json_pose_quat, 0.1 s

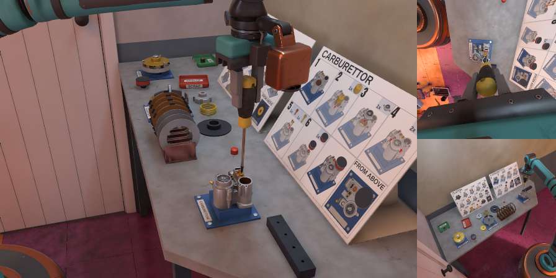R 745 -158 265, 0 0 -100, 94 34 0, 33. Camera 527 -830 581, 18 85 -50, 98 -21 0
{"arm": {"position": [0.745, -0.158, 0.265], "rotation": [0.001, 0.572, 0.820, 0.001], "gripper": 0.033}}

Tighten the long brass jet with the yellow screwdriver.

{"arm": {"position": [0.745, -0.156, 0.267], "rotation": [0.000, 0.332, 0.943, 0.001], "gripper": 0.023}}
